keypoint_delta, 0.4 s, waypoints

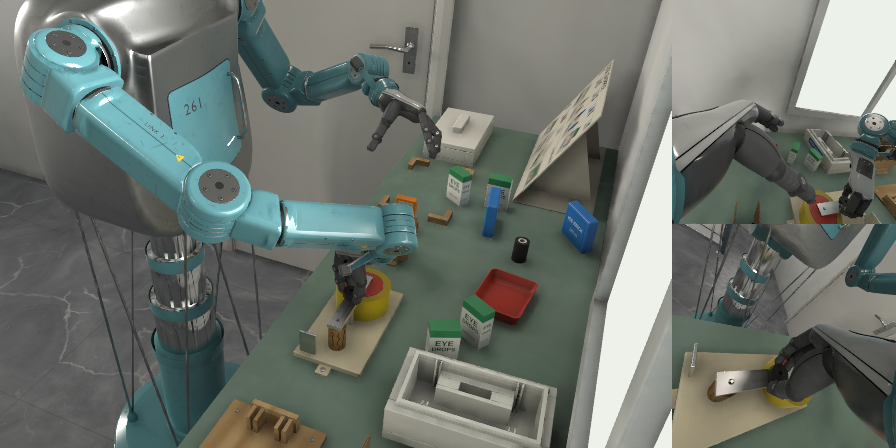R 41 753 908, 0 100 0, -43 0 91, 26, tips 14 26 125, 24 67 125, 5 66 125. L 138 564 1114, -19 53 -83, -96 9 28, 96, tips 15 12 123, 21 -106 124, 4 -106 125. Base. Camera 846, 1 56 83, 100 -2 0

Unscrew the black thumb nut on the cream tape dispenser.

R499501501473500491526500509t501498499i500503500m500502500 L500500500 B500500500
